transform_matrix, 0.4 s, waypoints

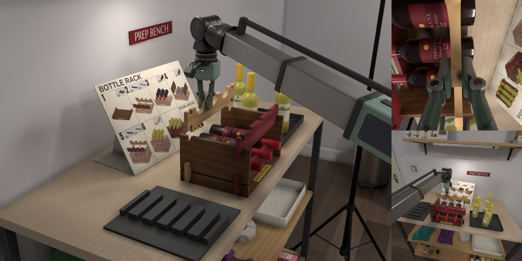R 802 -297 218, 0 0 -100, 100 0 0, 12. Camera 244 817 642, 43 -82 -38, -88 -47 0
matrix: 0.004 1.000 0.002 0.802 1.000 -0.004 0.001 -0.297 0.001 0.002 -1.000 0.218; gripper: 0.012

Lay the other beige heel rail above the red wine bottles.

matrix: 0.004 1.000 0.002 0.802 1.000 -0.004 -0.001 -0.296 -0.001 0.002 -1.000 0.208; gripper: 0.000
